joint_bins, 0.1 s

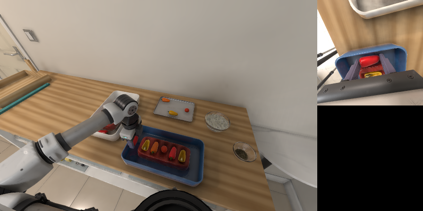R joints -102 92 89 130 87 89 61, 534 220 33, 0 0 -100, 100 1 0, 54. Torso joints 673. Base. Head 16 43. Camera 250 22 560, 70 20 -68, 27 -96 0

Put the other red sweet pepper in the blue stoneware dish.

129 126 133 128 133 125 128 123 128 128 128 128 128 128
